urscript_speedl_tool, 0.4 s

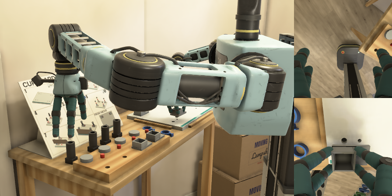R 135 465 1471, 0 100 -2, 55 1 84, 34, tips 19 -24 130, 19 27 131, -19 26 131, -19 -24 130. L -198 305 847, 0 100 0, 6 0 100, 112, tips 19 66 131, 19 -66 131, -19 -66 131, -19 66 131. Base. Camera 512, 0 27 96, 100 0 0

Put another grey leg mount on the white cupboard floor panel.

speedl(in_tool([0.001, 0.000, 0.024, 0.00, 0.00, 0.00]), a=5) # right
rq_move(211) # right
set_thumb([0.000, 0.000, 0.000]) # right
set_index([0.000, 0.000, 0.000]) # right
set_middle([0.000, 0.000, 0.000]) # right
set_ring([0.000, 0.000, 0.000]) # right
speedl(in_tool([0.000, 0.000, 0.000, 0.00, 0.00, 0.00]), a=5) # left
rq_move(0) # left
set_thumb([0.000, 0.000, 0.000]) # left
set_index([0.000, 0.000, 0.000]) # left
set_middle([0.000, 0.000, 0.000]) # left
set_ring([0.000, 0.000, 0.000]) # left
set_base([0.000, 0.000, 0.000])
